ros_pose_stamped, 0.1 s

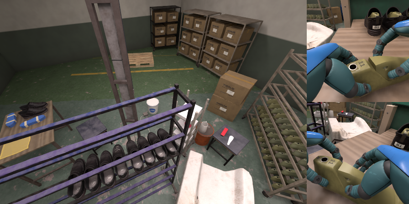R 544 184 58, -13 53 -83, 97 26 1, 41, tips 15 19 124, 24 72 125, 4 77 125. L 528 245 46, 15 -59 -79, -97 -24 0, 44, tips 16 -18 124, 21 -76 125, 3 -78 125. Base. Camera 888 772 1352, 12 72 -68, 98 -18 -2
right_pose: {position: {x: 0.5441, y: 0.1842, z: 0.0584}, orientation: {x: -0.583, y: -0.760, z: -0.179, w: 0.225}}
right_gripper: {position: 0.0410}
right_thumb: {thumb_x: 0.0154, thumb_y: 0.0189, thumb_z: 0.1242}
right_index: {index_x: 0.0240, index_y: 0.0724, index_z: 0.1254}
right_middle: {middle_x: 0.0038, middle_y: 0.0773, middle_z: 0.1246}
left_pose: {position: {x: 0.5278, y: 0.2454, z: 0.0464}, orientation: {x: 0.746, y: -0.583, z: 0.255, w: 0.197}}
left_gripper: {position: 0.0444}
left_thumb: {thumb_x: 0.0158, thumb_y: -0.0177, thumb_z: 0.1244}
left_index: {index_x: 0.0206, index_y: -0.0760, index_z: 0.1251}
left_middle: {middle_x: 0.0033, middle_y: -0.0781, middle_z: 0.1251}
base: {forward: 0.0000, left: 0.0000, turn_left: 0.000}

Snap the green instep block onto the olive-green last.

right_pose: {position: {x: 0.5443, y: 0.1834, z: 0.0465}, orientation: {x: -0.573, y: -0.744, z: -0.210, w: 0.272}}
right_gripper: {position: 0.0752}
right_thumb: {thumb_x: 0.0153, thumb_y: 0.0003, thumb_z: 0.1236}
right_index: {index_x: 0.0225, index_y: 0.0920, index_z: 0.1248}
right_middle: {middle_x: 0.0043, middle_y: 0.0974, middle_z: 0.1251}
left_pose: {position: {x: 0.5287, y: 0.2458, z: 0.0443}, orientation: {x: 0.746, y: -0.583, z: 0.254, w: 0.198}}
left_gripper: {position: 0.0296}
left_thumb: {thumb_x: 0.0191, thumb_y: -0.0573, thumb_z: 0.1113}
left_index: {index_x: 0.0207, index_y: -0.0490, index_z: 0.1172}
left_middle: {middle_x: 0.0037, middle_y: -0.0640, middle_z: 0.1213}
base: {forward: -0.0001, left: 0.0001, turn_left: 0.000}
